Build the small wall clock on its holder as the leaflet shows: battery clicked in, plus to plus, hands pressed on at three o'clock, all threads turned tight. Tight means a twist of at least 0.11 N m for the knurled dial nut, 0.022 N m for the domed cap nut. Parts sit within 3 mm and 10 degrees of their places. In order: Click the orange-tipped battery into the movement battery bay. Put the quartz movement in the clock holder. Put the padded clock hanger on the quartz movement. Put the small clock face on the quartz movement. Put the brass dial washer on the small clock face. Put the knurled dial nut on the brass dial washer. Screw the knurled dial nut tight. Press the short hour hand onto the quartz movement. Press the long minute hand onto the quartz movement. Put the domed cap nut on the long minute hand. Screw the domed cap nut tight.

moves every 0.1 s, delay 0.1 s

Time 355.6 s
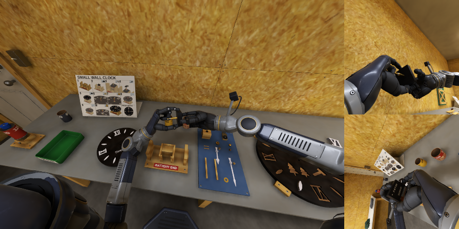C544 R511587332401501488490550586049t514503624i514590626m506544567r491541559l478540554e624565265 L506586333599497512509586450033t515486624i515421625m506455562r490459556l478459551e451636243

Rm500500504
Rm500500503r499500502l500500502
Rr500500502l501499503
Rr500500502l501500501
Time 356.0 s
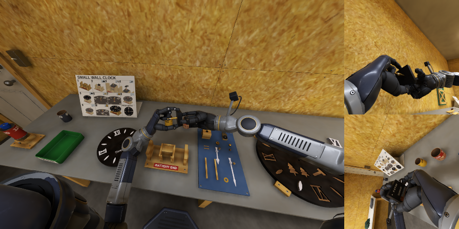C544 R511587332401501488490550586050t514502624i515591626m506543573r490541564l478540557e624565265 L506586333599497512509586450033t515486624i515421625m506455562r490457556l478459551e451636243

R501499499l501500501 L498499498
R507499499l500500501 L497499498
R514500500l500499501 L496499498
R518500501 L496500498
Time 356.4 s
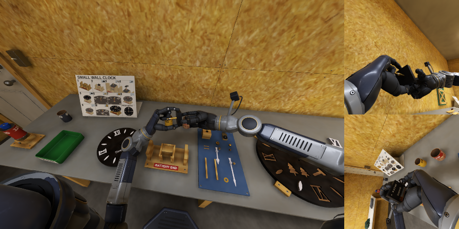C544 R512586332401501488490550586050t514502624i515591626m506543574r490541566l479540559e624566264 L506586332599497512509586451033t515486624i515421625m506455562r490457556l478459551e452636243

R519499501 L495500498
R517499501 L495500498
R512499500 L496500498
R505499499
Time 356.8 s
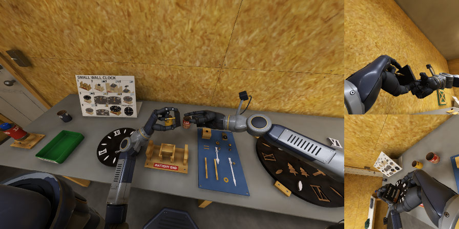C544 R520587333401501488490550586050t514502624i515591626m506543574r490541566l479539560e626570258 L504586332599497512509586451033t515486624i515421625m506455562r490457556l478459551e453636243

L498499499
hold
hold
R503502501503498498500 L499501498499499502500
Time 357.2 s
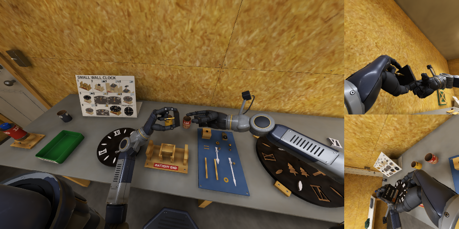C544 R522586333401501488490550586050t514502624i515591626m506543574r490541566l479539560e626571257 L504586332599497512509586451033t515486624i515421625m506455562r490457556l478459551e453636243

R507506503505496497500 L499503497498498504500
R511509504507493496500e497514501 L498505496497497506500
R513511505510491494500 L497506496496497508500
R515512506512490493500 L497507496494496510500
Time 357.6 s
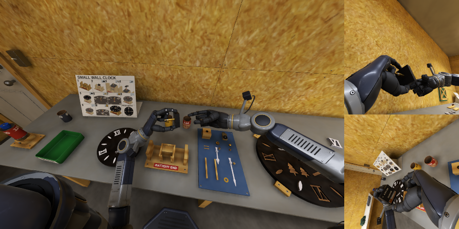C544 R525589334402506482487545588050t514502624i515591626m506543574r490541566l479539560e626575257 L503588332599503515506585448033t515486624i515421625m506455562r490457556l478459551e459635240

R515513506512489493500 L497509496494495512500
R515514506512489493500 L497509496494495512500
R515514506512489493500 L496509496493495512500
R515513506512489493500 L496509496493495512500
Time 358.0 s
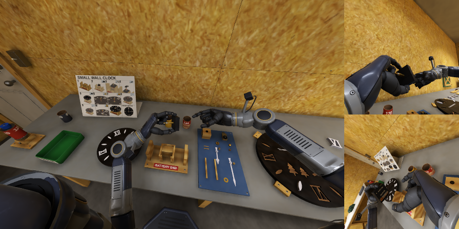C544 R532596337407520469476530592050t514502624i515591626m506543574r490541566l479539560e623582259 L502593331596521521496580441033t515486624i515421625m506455562r490457556l478459551e466634237

R516513506512489492500 L497509496494495512500
R516513506512489492500e495500513 L497509495494496512500
R515513506512489493500e495499513 L497509496493496512500
R515513506512489493500e494499513 L497509496493495512500
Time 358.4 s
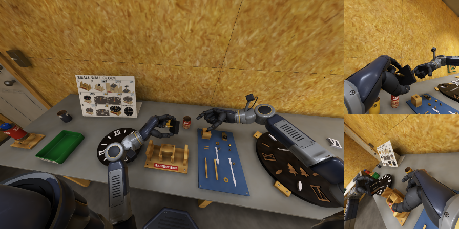C544 R540603340416537459463517591050t514502624i515591626m506543574r490541566l479539560e620584263 L501597330588540525486572432033t515486624i515421625m506455562r490457556l478459551e469633235

R515513506512489493500e493499513 L497509496494495512500
R515514506512489493500e493499513 L497509496494495512500
R515514505512489493500e494497513 L497509496493495512500
R515513505512489492500e494497512 L497509496493495512500
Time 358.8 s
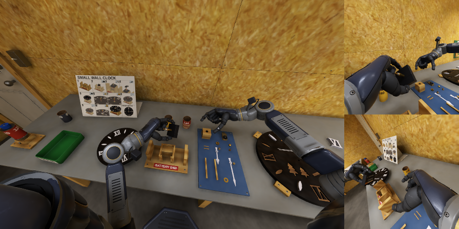C544 R547610343428553454449505586050t514502624i515591626m506543574r490541566l479539560e618584269 L500603329577558526480561424033t515486624i515421625m506455562r490457556l478459551e469633234

R515513505513489492500e494497512 L498509497494495512500
R514513505513489493500 L498509497494495511500
R515514505512489493500 L498509496493495511500
R515514504512489492500 L497510496493495512500
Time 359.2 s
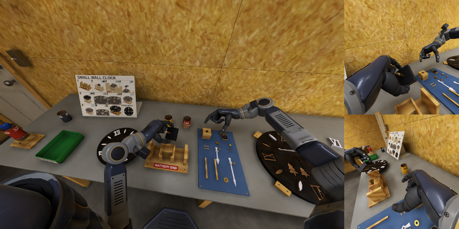C544 R555616345442568455435495576050t514502624i515591626m506543574r490541566l479539560e615583274 L499607327564573525476549416033t515486624i515421625m506455562r490457556l478459551e464634235

R514513504512489492500 L497510497494495512500
R515513505512489493500 L498510497494495512500
R515514505512489493500 L498510496493495512500
R515514504512489492500 L498511496493495512500
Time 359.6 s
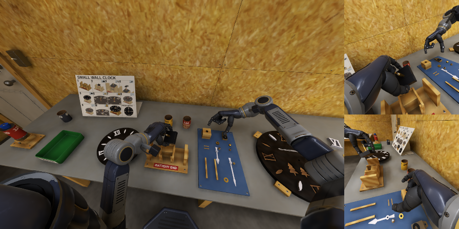C544 R563623348458582460423490563050t514502624i515591626m506543574r490541566l479539560e613582278 L497612326547585521476536410033t515486624i515421625m506455562r490457556l478459551e452636242

R514514504512489492500 L497511497493495512500
R515514504512489493500e496496505 L498510497493495512500
R516514503512489493500e497496505 L498510497494495511500e478488541
R515514503512489493500e498498504 L499510497494495511500e487488537
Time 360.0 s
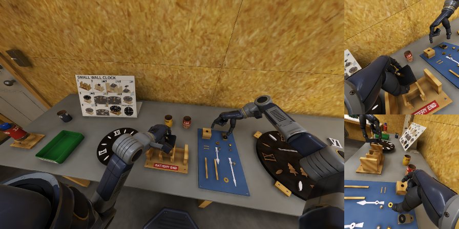C544 R570630351473592471412489547050t514502624i515591626m506543574r490541566l479539560e611581280 L496618325529595514478521405033t515486624i515421625m506455562r490457556l478459551e436633259

R515514503512489493500 L498510497493496511500
R515514503512489493500 L498510498494496511500
R514514503512490493500 L499510498495496510500
R512513503510491494500 L499509497495497508500
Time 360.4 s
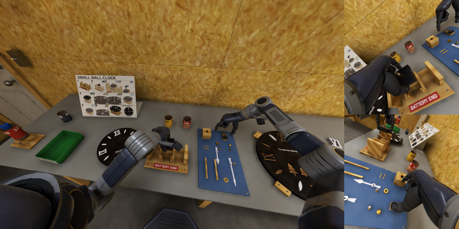C544 R578637353487598485405492529050t514502624i515591626m506543574r490541566l479539560e610581281 L495623324512599507482509402033t515486624i515421625m506455562r490457556l478459551e432629273

R511512502509492494500 L498510498496497507500
R509511501508494495500 L498511498497498505500
R507511500506495497500 L499511498498499503500
R504511500503497498500 L499510498499499502500
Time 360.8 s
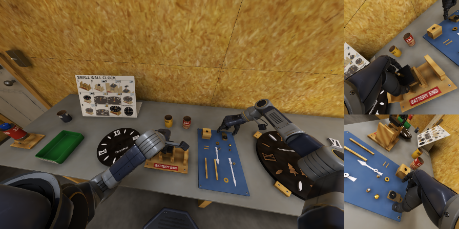C544 R583643355496600498401497517050t514502624i515591626m506543574r490541566l479539560e610582280 L494627323502600501486501401033t515486624i515421625m506455562r490457556l478459551e433627277

R500509499 L499508499
R499505499 L499504500
R499501499
hold
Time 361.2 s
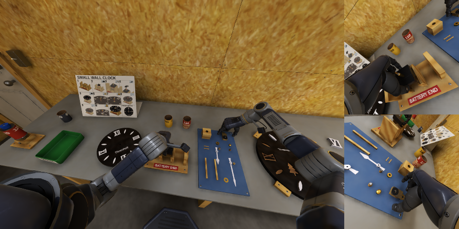C544 R585647355498600500401498514050t514502624i515591626m506543574r490541566l479539560e609584280 L494631323500600500487500401033t515486624i515421625m506455562r490457556l478459551e434629275

hold
hold
L499504498500500499500
L499508499500501498500
L499508499
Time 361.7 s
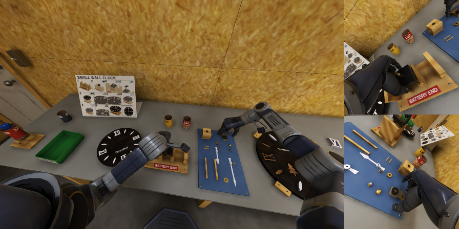C544 R585647356498600500401498514050t514502624i515591626m506543574r490541566l479539560e609584280 L494632323501600500487500401033t515486624i515421625m506455562r490457556l478459551e433629274

L499505499
L499503499e498499501
Le497499503
hold
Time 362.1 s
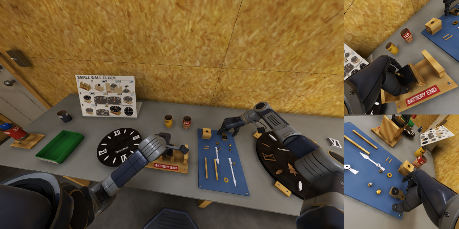C544 R585647356498600500401498514050t514502624i515591626m506543574r490541566l479539560e610584280 L494634323502600500486500401033t515486624i515421625m506455562r490457556l478459551e433630270

hold
Lt500491499i501509499
Lt500499500i500500501
Lt500501500i500498500
Lt500502500i500497500
Lt500503500i500496500
Lt500508500i500492500m500501503r500501502l500501502
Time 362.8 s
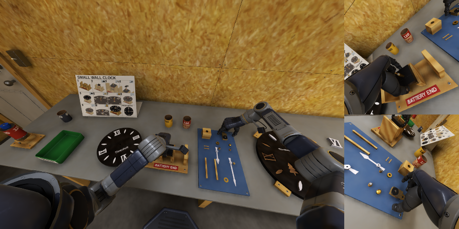C544 R585647356498600500401498514050t514502624i515591626m506543574r490541566l479539560e610584280 L494634323502600500486500401037t515488624i515419625m506455562r490457556l478459551e433630270

Lt500508500i500490500m500501507r500503503l500501504
Lm500502508r500502506l500501503
Li500497500m500501507r500501504l501501505
Li500501500m500500505
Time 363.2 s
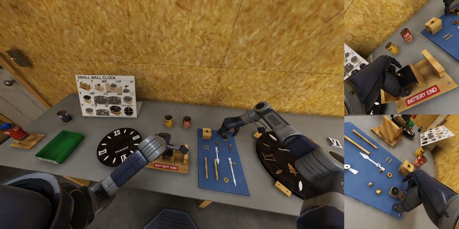C544 R585647356498600500401498514050t514502624i515591626m506543574r490541566l479539560e610584280 L494634323502600500486500401048t515496624i515409626m506457568r490459559l478460554e433630270

Lr500500502l501501504
Lm500499502r500500502l500500502
Lr500500502
Lr500500502l500500501
Lr500500502
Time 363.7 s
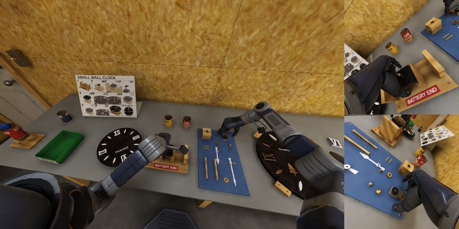C544 R585647356498600500401498514050t514502624i515591626m506543574r490541566l479539560e610584280 L494634323502600500486500401049t515497624i515410626m506456574r490459564l478461559e433630270

Lr500500502
L499494499
L499485499
L499476499
L499469499
